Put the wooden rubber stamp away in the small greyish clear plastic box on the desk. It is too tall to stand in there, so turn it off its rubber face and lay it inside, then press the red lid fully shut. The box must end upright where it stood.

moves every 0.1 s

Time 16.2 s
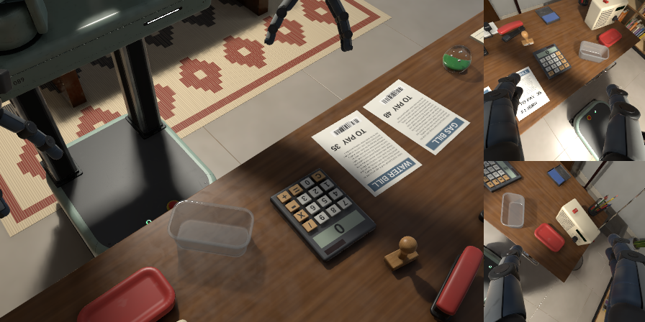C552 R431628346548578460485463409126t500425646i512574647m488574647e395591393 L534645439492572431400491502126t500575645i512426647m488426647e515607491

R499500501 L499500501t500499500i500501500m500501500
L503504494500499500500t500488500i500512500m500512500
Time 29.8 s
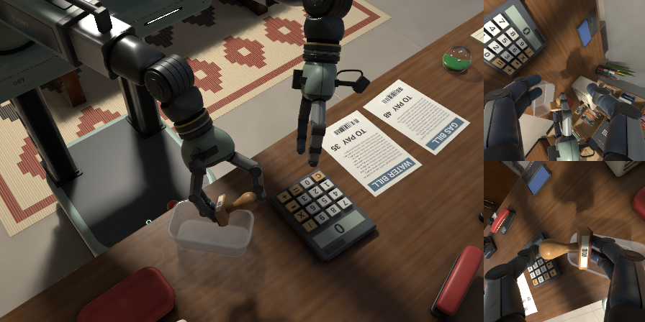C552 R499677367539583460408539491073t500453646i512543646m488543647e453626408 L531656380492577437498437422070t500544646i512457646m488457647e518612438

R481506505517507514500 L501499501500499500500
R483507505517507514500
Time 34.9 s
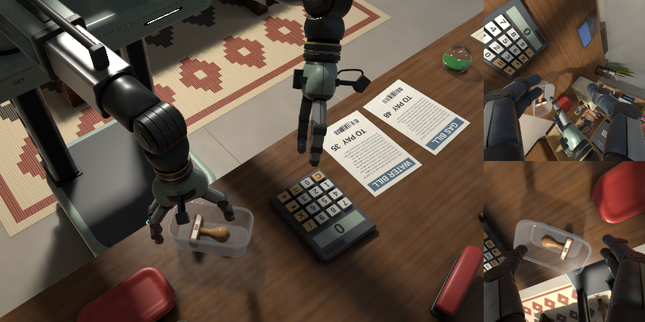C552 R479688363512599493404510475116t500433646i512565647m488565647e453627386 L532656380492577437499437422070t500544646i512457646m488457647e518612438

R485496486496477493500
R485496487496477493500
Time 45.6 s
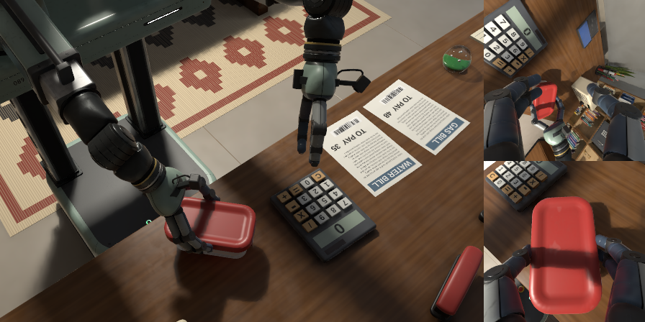C552 R485698370558581490483500401091t500445645i512553647m488553647e433643396 L532656380492577437499437422070t500544646i512457646m488457647e518612438

R498505501
R499506501
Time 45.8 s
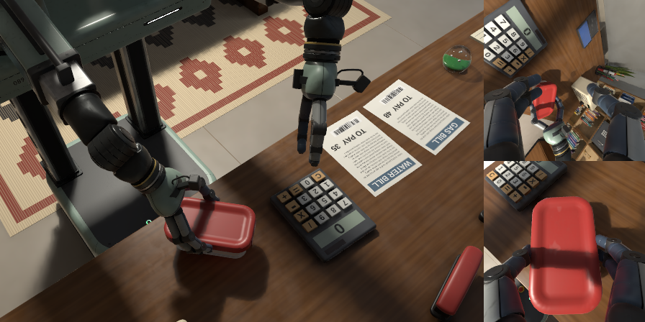C552 R485698370558581490483500401091t500445645i512553647m488553647e433644396 L532656380492577437499437422070t500544646i512457646m488457647e518612438

R499507501
R499509501
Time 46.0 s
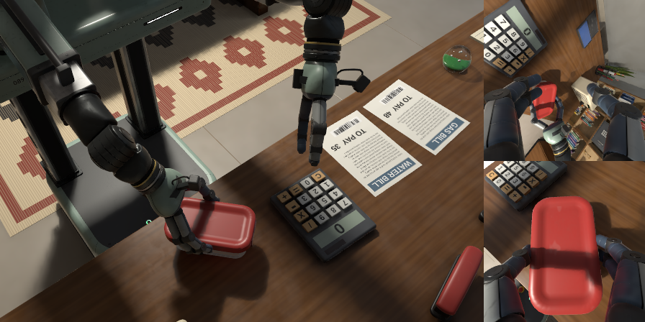C552 R485699370559580490483500401091t500445645i512553647m488553647e433644396 L532656380492577437499437422070t500544646i512457646m488457647e518612438

R499510501
hold
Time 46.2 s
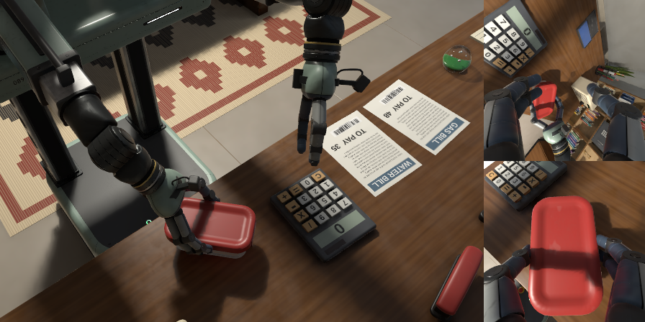C552 R485699370559580490483500401091t500445645i512553646m488553647e433645396 L532656380492577437499437422070t500544646i512457646m488457647e518612438

hold
hold
R499504501
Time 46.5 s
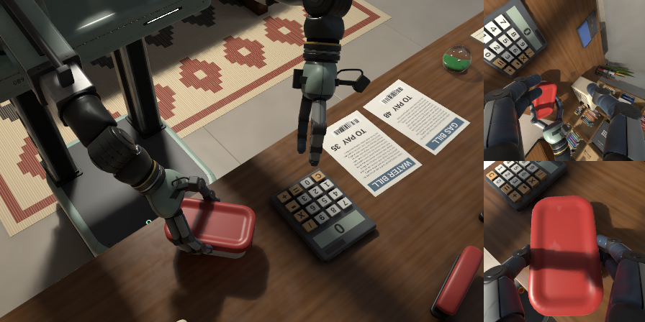C552 R485699370559580490483500401091t500445645i512553646m488553647e433645396 L532656380492577437499437422070t500544646i512457646m488457647e518612438

R499501501t500525499i500478499m500479499
R499501501t500509501i500493501m500493501
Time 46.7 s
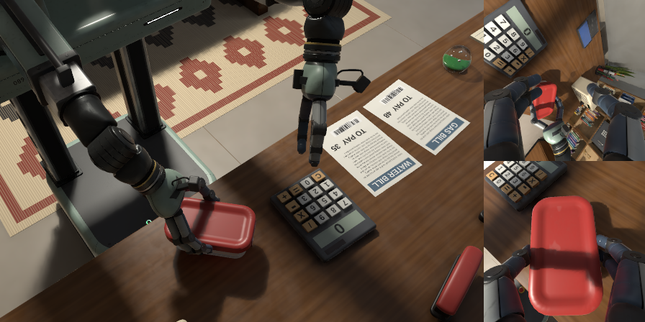C552 R485699370559580490483500401091t500445645i512553646m488553647e433645396 L532656380492577437499437422070t500544646i512457646m488457647e518612438

R499501501t500499500i500501500m500501500
Rt500497500i500503500m500503500
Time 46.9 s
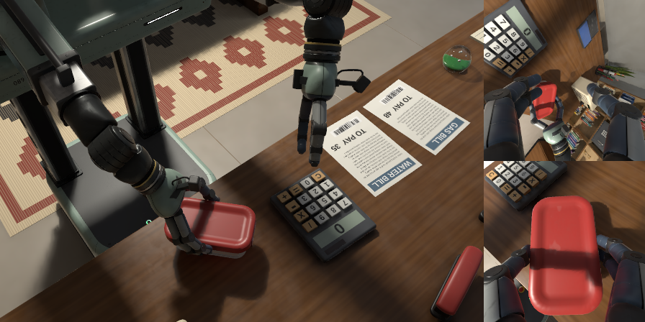C552 R485699370558581490483500401095t500443645i512555646m488555647e433644396 L532656380492577437499437422070t500544646i512457646m488457647e518612438

Rt500495500i500505500m500504500
Rt500490500i500511500m500511500
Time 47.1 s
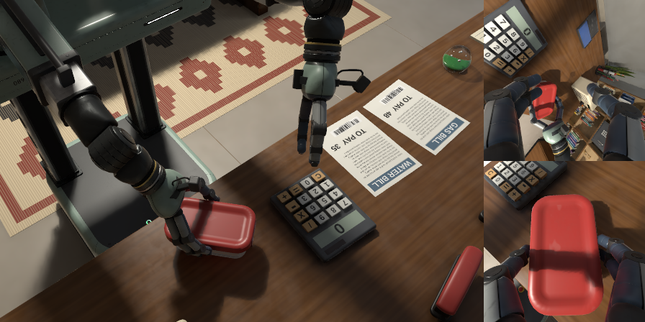C552 R485699370558581490483500401100t500440645i512558646m488557647e433645396 L532656380492577437499437422070t500544646i512457646m488457647e518612438

Rt500492500i500508500m500508500
Rt500496500i500504500m500504500
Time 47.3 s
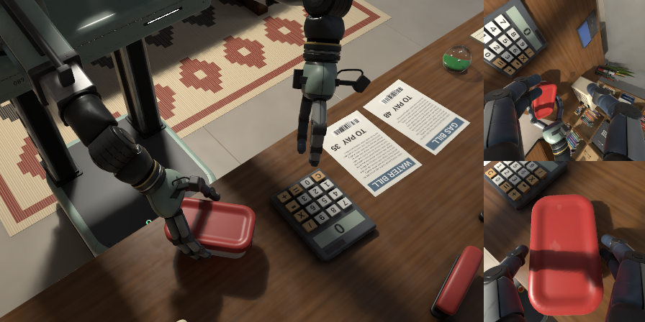C552 R485699370558581490483500401113t500434645i512564647m488563647e433645396 L532656380492577437499437422070t500544646i512457646m488457647e518612438

Rt500501500
Ri500499500
R499498500
R499490500500500501500
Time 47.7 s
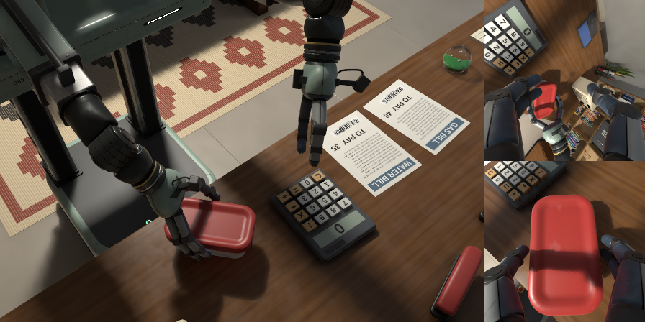C552 R485699370558581490483500401111t500436645i512563647m488563647e433644396 L532656380492577437499437422070t500544646i512457646m488457647e518612438

R497480501
R492470502501500503500
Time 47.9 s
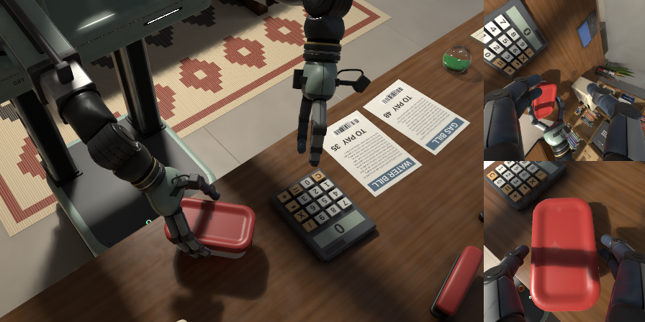C552 R485697370558581490483500401111t500436645i512563647m488563647e433642396 L532656380492577437499437422070t500544646i512457646m488457647e518612438

R486464503501500505500
R480463504501500507500
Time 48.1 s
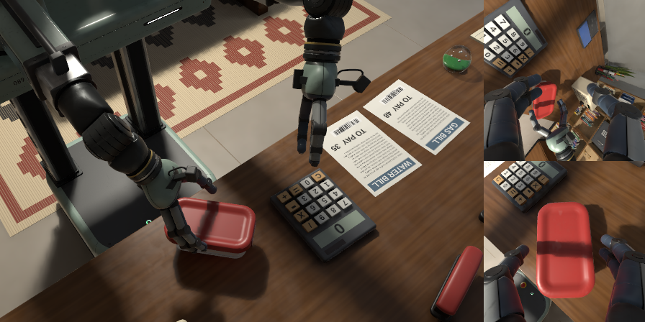C552 R483691370556582490483500401111t500436645i512563647m488563647e433637396 L532656380492577437499437422070t500544646i512457646m488457647e518612438

R477466504501500507500
R476471505501500507500
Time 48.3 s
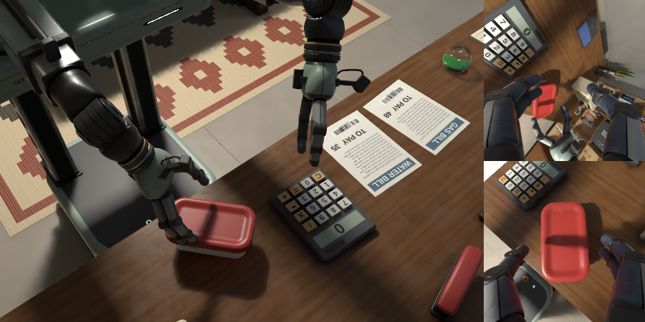C552 R479685371552585491483499401111t500436645i512563647m488563647e431631397 L532656380492577437499437422070t500544646i512457646m488457647e518612438

R477475504501500506500
R479480504501500505500
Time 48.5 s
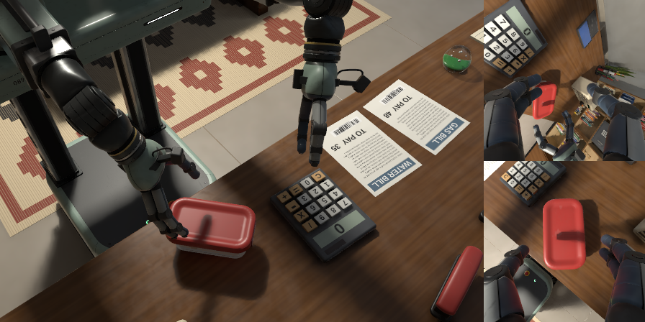C552 R475681371549587491483499401111t500436645i512563647m488563647e429627398 L532656380492577437499437422070t500544646i512457646m488457647e518612438

R482484503
R488490503
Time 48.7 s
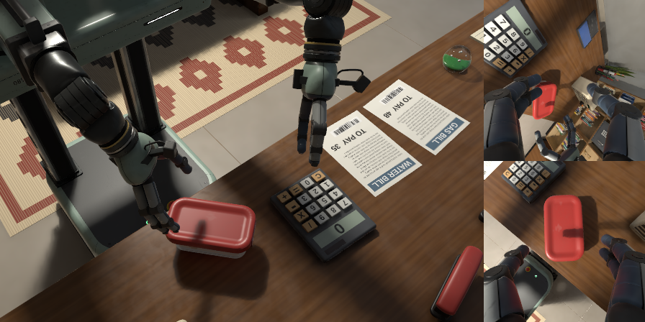C552 R472678372547588492483500401111t500436645i512563647m488563647e427624398 L532656380492577437499437422070t500544646i512457646m488457647e518612438

hold
R498498501
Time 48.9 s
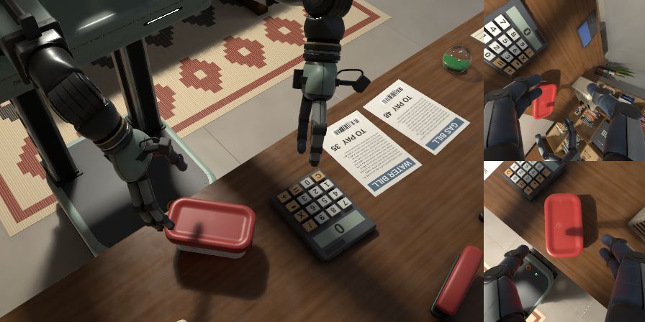C552 R471676372547588492483500401111t500436645i512563647m488563647e426623398 L532656380492577437499437422070t500544646i512457646m488457647e518612438

hold
hold
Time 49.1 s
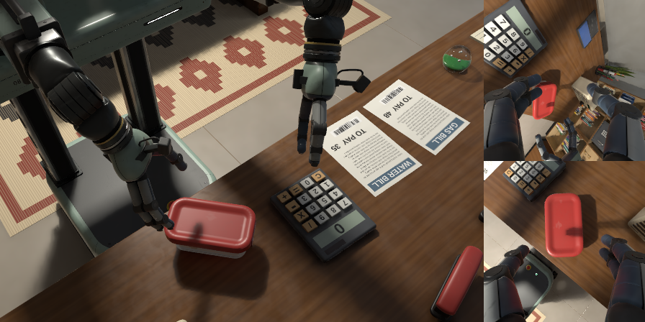C552 R471676372547588492483500401111t500436645i512563647m488563647e426623398 L532656380492577437499437422070t500544646i512457646m488457647e518612438

hold
hold
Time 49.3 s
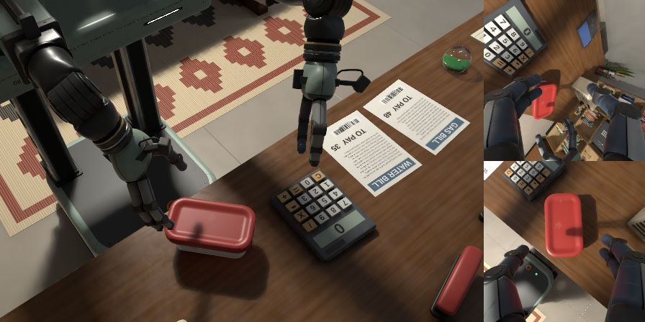C552 R471676372547588492483500401111t500436645i512563647m488563647e426623398 L532656380492577437499437422070t500544646i512457646m488457647e518612438

hold
hold
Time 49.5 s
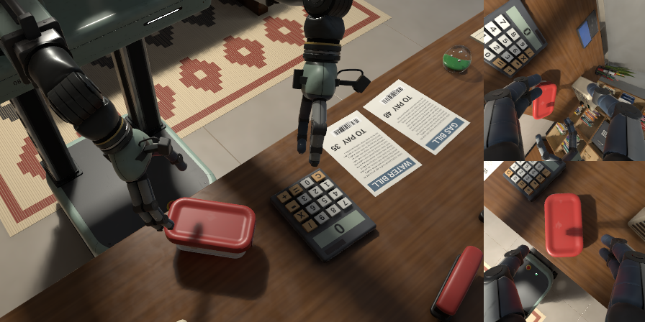C552 R471676372547588492483500401111t500436645i512563647m488563647e426623398 L532656380492577437499437422070t500544646i512457646m488457647e518612438

hold
hold
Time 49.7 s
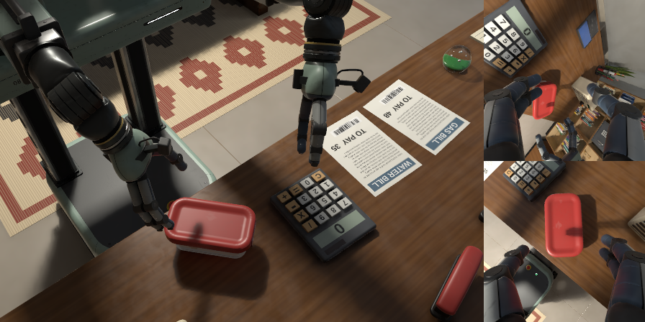C552 R471676372547588492483500401111t500436645i512563647m488563647e426623398 L532656380492577437499437422070t500544646i512457646m488457647e518612438

done
